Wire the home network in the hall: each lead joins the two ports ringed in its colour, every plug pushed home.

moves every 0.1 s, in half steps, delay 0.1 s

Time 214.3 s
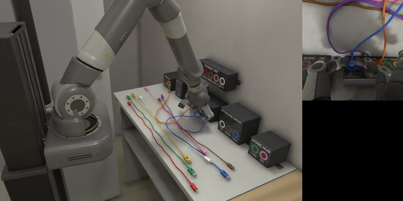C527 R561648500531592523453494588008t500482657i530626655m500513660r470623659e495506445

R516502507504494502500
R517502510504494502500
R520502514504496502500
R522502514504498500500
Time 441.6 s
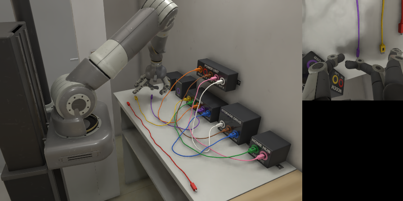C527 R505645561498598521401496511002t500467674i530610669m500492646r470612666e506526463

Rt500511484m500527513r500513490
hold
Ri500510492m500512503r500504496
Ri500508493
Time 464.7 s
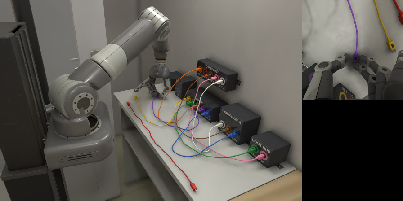C527 R509651562496600494405498532030t500479676i530626655m500532678r470511677e502537478

R496506494526500496500r500496502
R496506494523502497500r500497502
R497506497520502500500r500500502
R499506497513500499500r500503501
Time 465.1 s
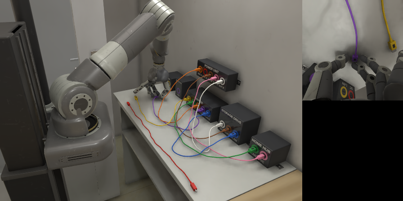C527 R509652561498599512406494532030t500479676i530626655m500532678r470507679e505531469

Rr500507500
R500504500502500501500r500508499
Rr500508499
Rt500499501r500506498
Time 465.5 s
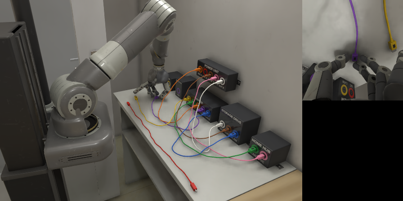C527 R509652561499599516406494532029t500480676i530626655m500532678r470514678e506530468

R500504500r500501499
Rt500498502r500496500
Rr500495501
Rt500497502r500495501
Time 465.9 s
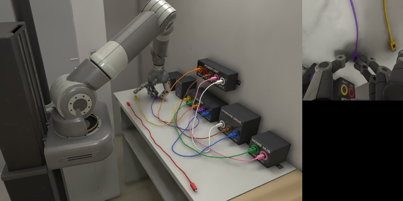C527 R509652561499599516406494532029t500480676i530626655m500532678r470513678e505530468

Rt500497501
R500506500
Rt500496500
Rt500496499
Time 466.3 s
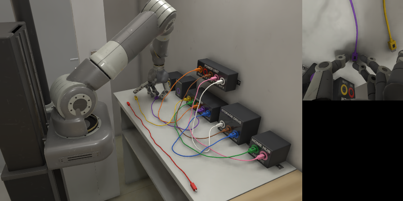C527 R508652561499599515406494532030t500479676i530626655m500532678r470511678e505530468

R500504500t500497499
R503494499
R501482498503500499500t500499500
R496468498511502494500t500501501
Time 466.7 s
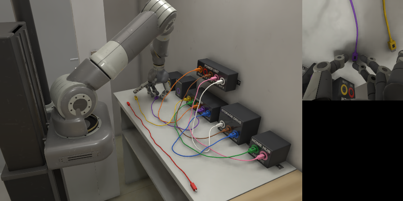C527 R509651561499599516406494532032t500477675i530626655m500532678r470510678e505529467

R491466496519504491500t500502501
R487476494523504488500
R485490493522504490500e476460480
R488496497513502495500t500501500
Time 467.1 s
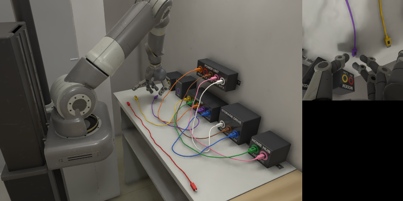C527 R506645561507595532406496534030t500478676i530626655m500532678r470510678e500519461

hold
hold
hold
hold
